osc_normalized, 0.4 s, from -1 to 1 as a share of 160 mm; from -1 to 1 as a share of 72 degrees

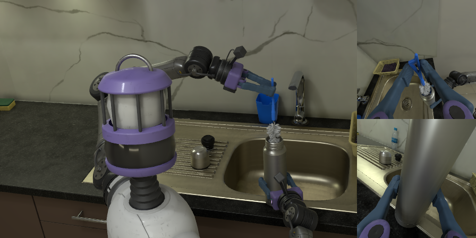R 517 206 936, 29 95 -9, 96 -29 0, 65. L 511 210 1248, 72 -58 -39, -62 -78 2, 15. Camera -244 -883 1900, 35 81 -48, 89 -45 -11

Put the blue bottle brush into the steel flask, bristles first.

[0.000, 0.000, 0.000, 0.000, 0.000, 0.000, -0.11, -0.001, 0.000, -0.303, 0.000, 0.000, 0.000, 0.99]
